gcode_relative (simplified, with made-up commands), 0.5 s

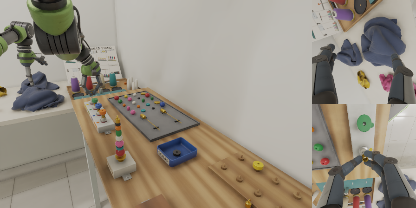R 525 107 90, -8 5 -100, -84 54 9, 1, tips 0 -11 144, 12 9 146, -12 6 146. L 520 467 148, 49 27 -83, -80 -25 -55, 126, tips 0 75 145, 12 -74 147, -12 -74 147. Base. Camera -157 -542 419, 84 37 -40, 41 -91 1

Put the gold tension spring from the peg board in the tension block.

T1 G91 G1 X0.3 Y0.1 Z-22.1 A0.0 B0.0 C0.0 S0.0
